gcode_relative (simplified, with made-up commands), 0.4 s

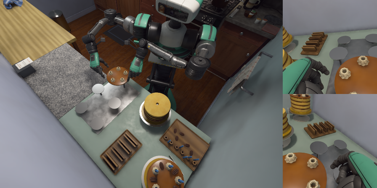R 336 -379 185, -5 43 -90, 99 15 2, 56, tips 15 -2 124, 15 95 126, 6 44 75, -10 40 66, -21 39 60. L 313 -210 186, 5 -34 -94, -99 -12 -1, 56, tips 15 2 124, 15 -95 126, 6 -44 74, -10 -40 66, -21 -39 59. Base. Camera 824 11 887, -48 -13 -87, -28 96 1

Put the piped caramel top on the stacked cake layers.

T1 G91 G1 X-0.9 Y0.5 Z-23.0 A0.3 B0.5 C0.0 S56.4
T2 G91 G1 X0.3 Y-2.4 Z-22.8 A0.0 B0.0 C-0.5 S56.2
